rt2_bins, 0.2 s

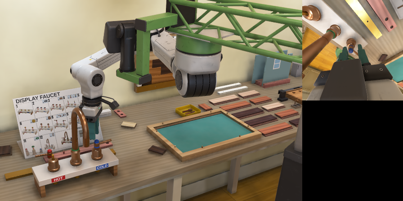R 661 155 965, 0 0 -100, 56 -83 0, 33. Base. Camera -320 948 1670, 60 -68 -41, -74 -67 3

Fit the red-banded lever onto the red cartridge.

0 146 124 128 128 128 100 160 128 128 128
